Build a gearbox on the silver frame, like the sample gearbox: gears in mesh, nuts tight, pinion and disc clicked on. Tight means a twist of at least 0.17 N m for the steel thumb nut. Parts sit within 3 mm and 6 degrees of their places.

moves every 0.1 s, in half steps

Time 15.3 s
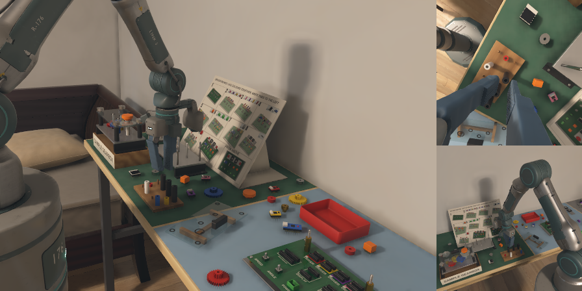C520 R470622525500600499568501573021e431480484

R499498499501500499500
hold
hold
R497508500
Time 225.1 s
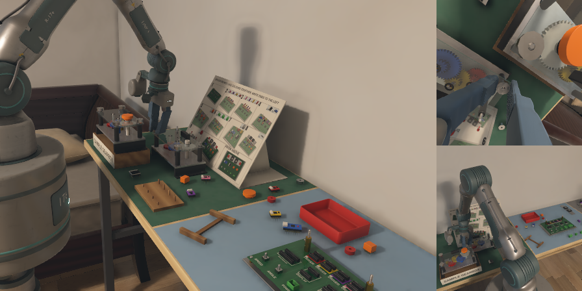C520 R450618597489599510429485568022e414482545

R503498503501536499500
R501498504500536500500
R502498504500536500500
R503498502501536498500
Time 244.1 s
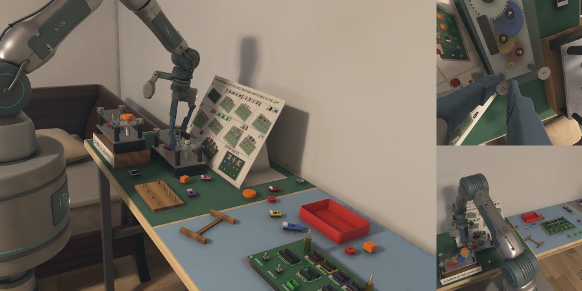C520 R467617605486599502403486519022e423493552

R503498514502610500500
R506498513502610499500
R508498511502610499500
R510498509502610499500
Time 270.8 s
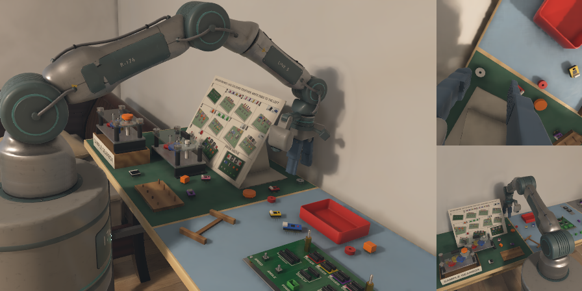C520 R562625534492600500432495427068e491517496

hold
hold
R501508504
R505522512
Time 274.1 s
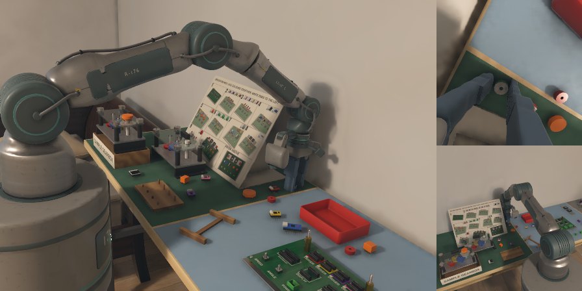C520 R563640536495600494431492428031e493528501

hold
R499498499500500500484
R500498500
hold
R500498500500500500500
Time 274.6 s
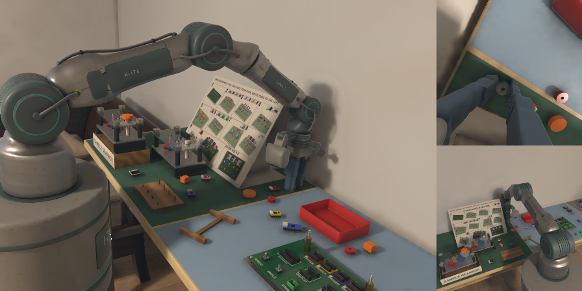C520 R563640537494600494432491428022e493529501

hold
R500496500
R499482499500500500492
R499462493501500499500
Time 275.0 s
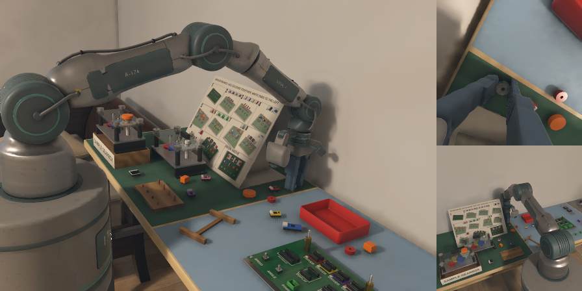C520 R563638537494600493432491428022e493529501

R498432472506500495500
R493412449512498492500
R464408435510490493500
R430418436504480496500
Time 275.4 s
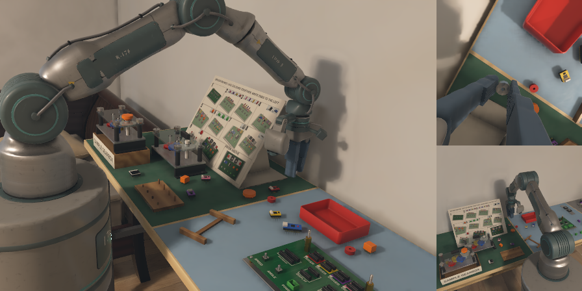C520 R559622526500600500435500424022e487509493

R403430444501474499500
R390438453498470501500
R383446471498466504500
R379454497498458504500
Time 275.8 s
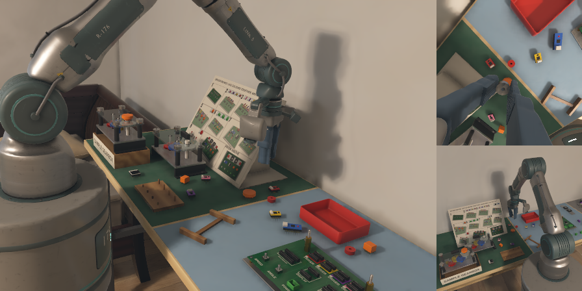C520 R536610519500600500454501411022e472486486

R387468531495440503500
R399482559493422503500
R411494585492414502500
R418502599494416501500
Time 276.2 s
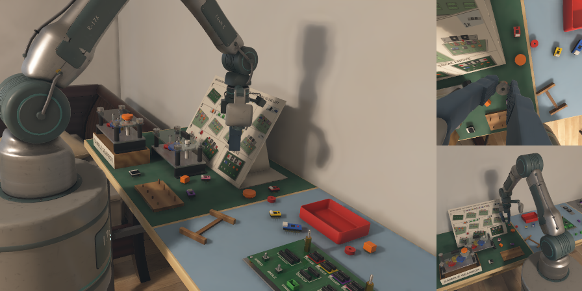C520 R516607533501600495508495400022e459479491

R421504605494420500500
R422504607496420499500
R426502602496424499500
R433502592496432498500
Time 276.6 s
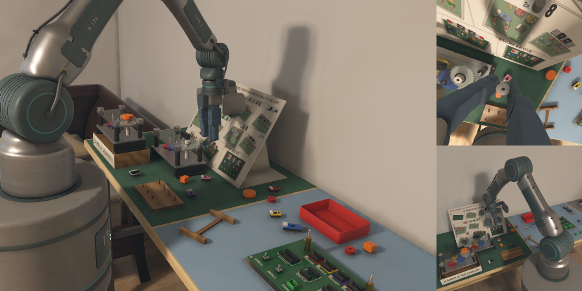C520 R500608555505600492560490421022e451481504

R451502568498450499500
R469500542500468500500
R486498517503484500500
hold
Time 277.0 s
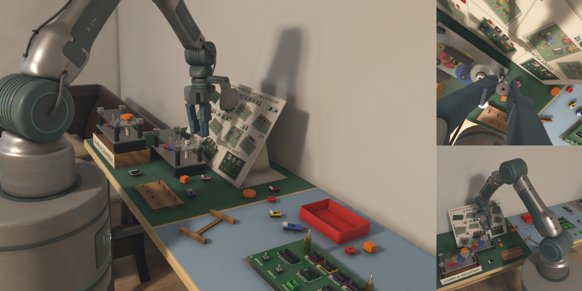C520 R495609563507599493576490436022e447482509

hold
hold
R498504501499502498500
R500512503
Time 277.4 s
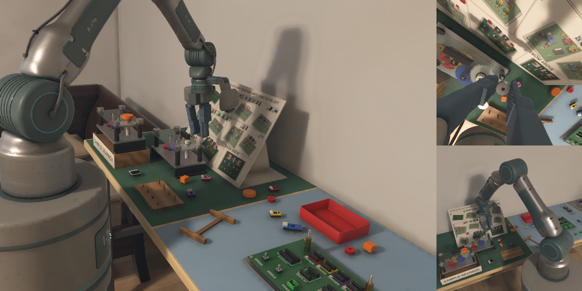C520 R495609564508599493575489435022e447483509

R498516504499500498500
R498516501500500497500
hold
R499500498
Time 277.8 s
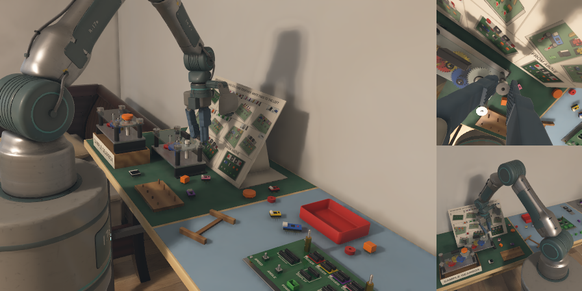C520 R495613564509599492575488435022e447484511

R499496498
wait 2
R499500498
R497504497
R497508497
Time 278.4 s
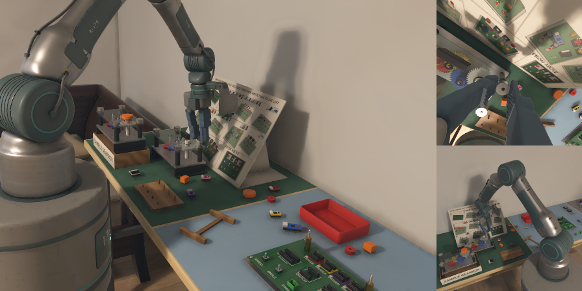C520 R495614564509599492575488435022e448485512

R497508497
R499506498
R499506498
R499506498
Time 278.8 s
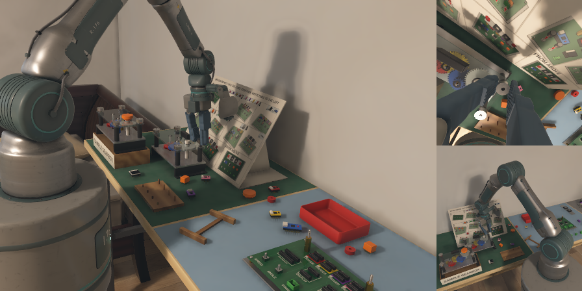C520 R495615564509599492575488435022e448486512

R497508497
R497508497
R497506497
hold
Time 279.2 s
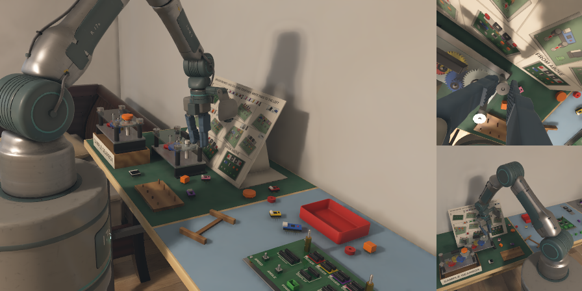C520 R495617564509599492575488435022e449487513

hold
R497500497498516501504
R496500495498536501500
R493500493500560500500
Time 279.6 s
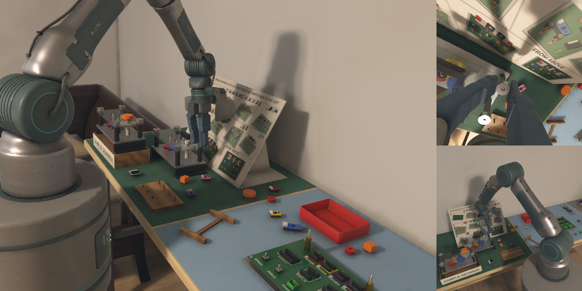C520 R494617564507599491563488423022e449487514

R491500492500582500500
R489500492500600500500
R487500494500610500500
R486500496500616500500
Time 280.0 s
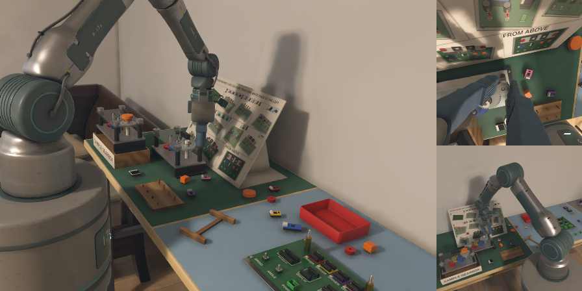C520 R493617563501599489506489401022e451488514

R486500499498618500500
R486500502498618500500
R487500505500618500500
R488500508500618500500
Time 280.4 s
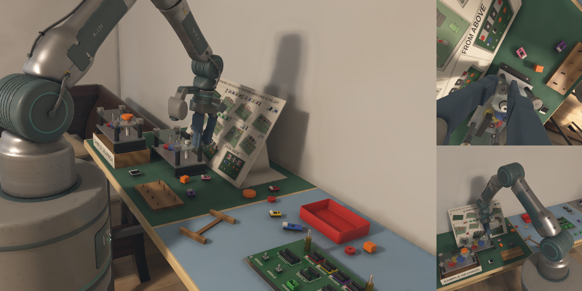C520 R490617564491599493422489439022e452489513

R492500509499618501500
R494500510500618500500
R496500511500618500500
R500500512500618500500
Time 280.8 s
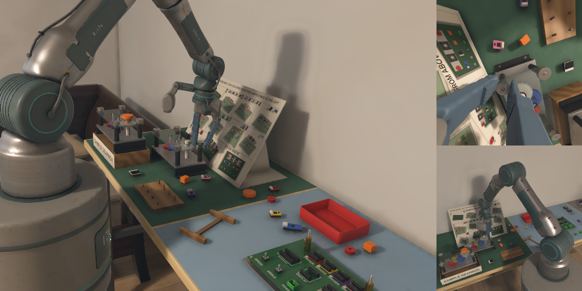C520 R489617566489599502403489519022e453488512

R503500512500618500500
R505500511502618499500
R508500509502618499500
R508500506501616499500
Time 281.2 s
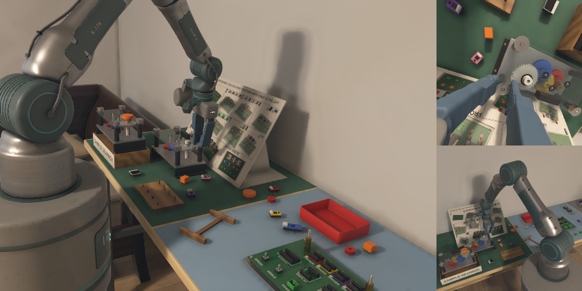C520 R490617569494599509451489587022e452486510

R510500503500616500500
R513500501502618501500
R513500499502614498500
R510500496500596498500
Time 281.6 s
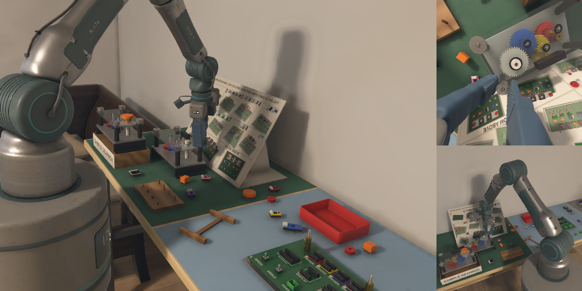C520 R493618569503599511530489595022e450485510

R507500496500572498500
R503500497502542499500
R501500497502516499500
hold
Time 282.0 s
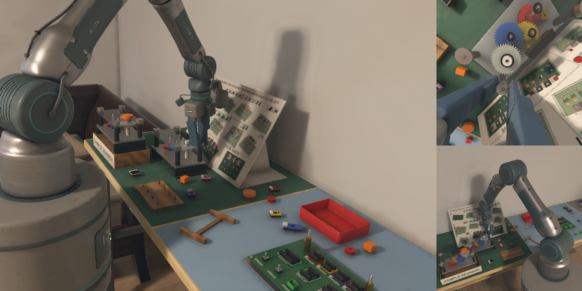C520 R494618569506599509554489584022e449485510

hold
R500500500502494499515
R501498502503484498508
R498498504505462497500
R492496502505438497500
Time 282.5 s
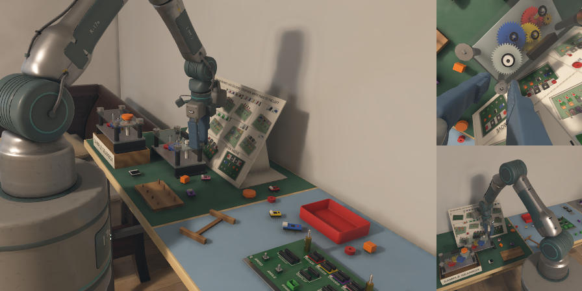C520 R494618570505599512542487590030e450484510

R487496501504414498500
R485496498502398499500
R483496496500390502500
R484496495500386502500
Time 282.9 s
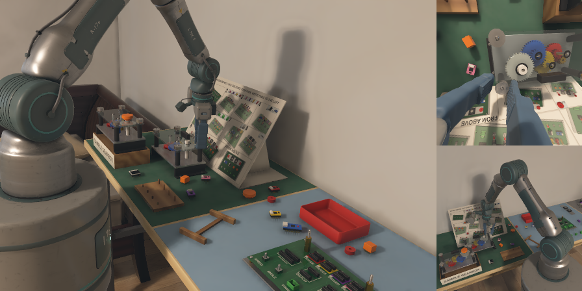C520 R491618570496599513474486596030e451485509

R486496492502384501500
R486498488502384501500
R489498485500386500500
R492498483498386501500
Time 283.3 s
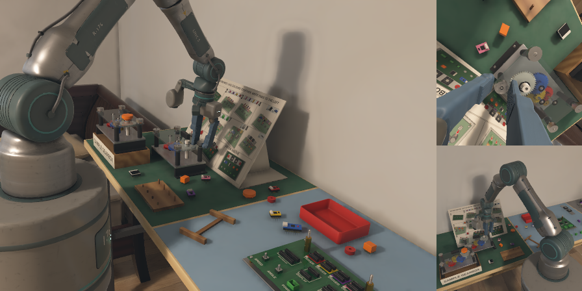C520 R489618568487599507411486544030e453487511

R496496482500386500500
R498498482500386500500
R501498482500386500500
R505498485500386500500
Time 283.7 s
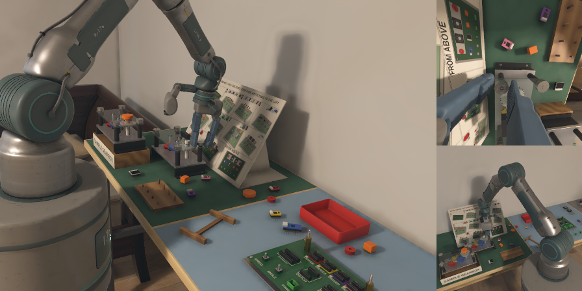C520 R489618565487599495408486463030e453489513

R508496486500386500500
R511496488498386499500
R512496489499386499500
R512498493500388500500
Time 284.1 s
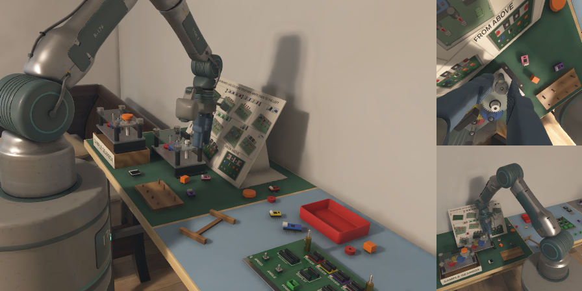C520 R491617563493599487457485411030e452489514

R511498496500404500500
R510496499500426498500
R504496500500458498500
hold
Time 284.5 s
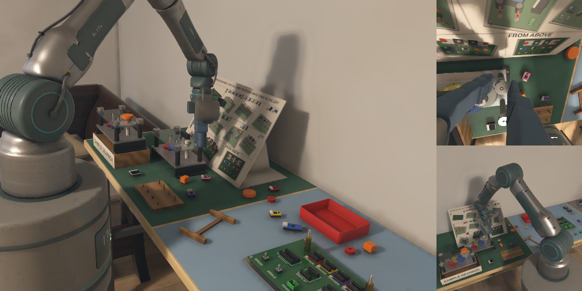C520 R493617562503599485519485403030e450489515

R498498498500498500500
hold
hold
R498496502500500500486
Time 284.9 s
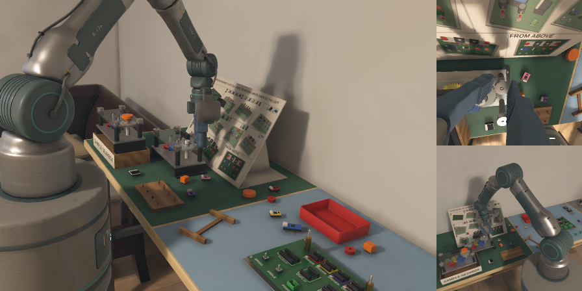C520 R493617562503599485522485404030e450489515

R497496503500504500500
R496498501500518500500
R494498499500534498500
R492498499500556498500
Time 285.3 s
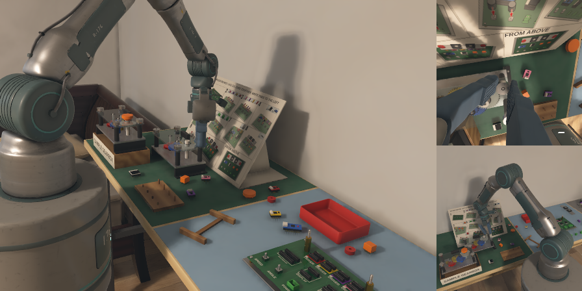C520 R492617563501599485504485401022e450489515

R490498499502576500500
R488498500502594500493
R486498502500604500504
R487498505500608500500
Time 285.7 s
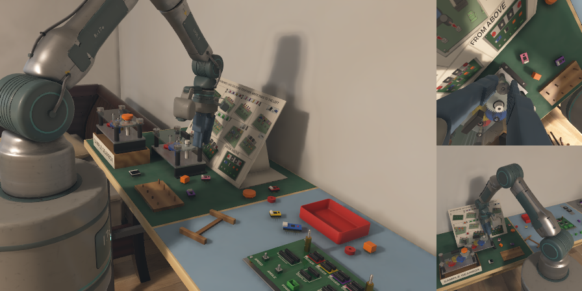C520 R490617563491599489439486422022e452490514

R488498507500610500500
R491498508500610500500
R493498510500610500500
R497498512500610500500
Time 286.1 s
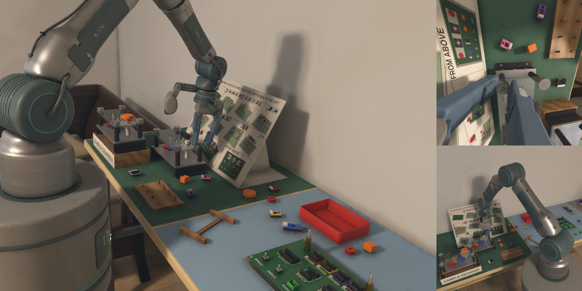C520 R489617566486599498401486490022e454489512

R500498512500610500500
R502498512500610500500
R504498511500610500500
R507498510500610500500
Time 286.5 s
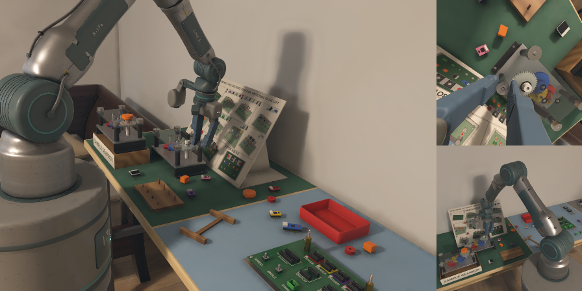C520 R490617568489599509425486565022e453487510

R508498509500610500500
R510498507501610499500
R512498503501610498500
R513498500501610498500
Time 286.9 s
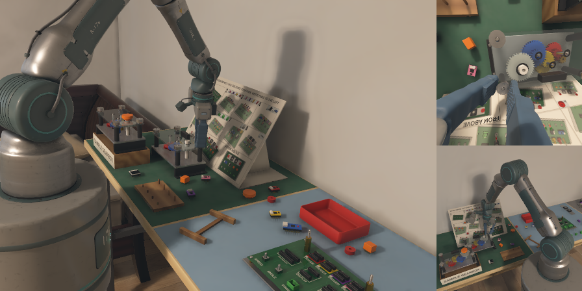C520 R492617569499599514496486599022e451485509

R512498498500606498500
R510498497500590498500
R507498496500568500500
R503498497500538500500
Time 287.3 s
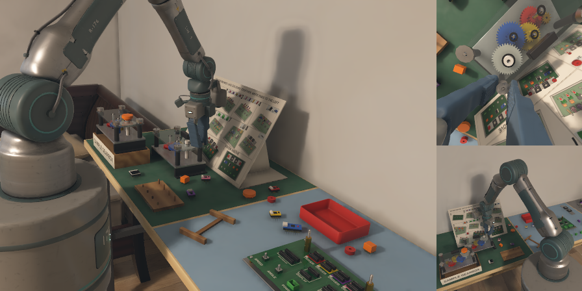C520 R494618569507599512552486584022e449484509

hold
hold
hold
R500498500502494499514
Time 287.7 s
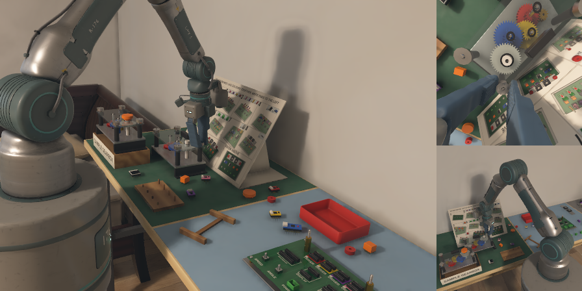C520 R494618569507599512554486583022e449484509

R499498503502484499508
R498498504502462499500
R494498506500436500500
R487496501500412500500
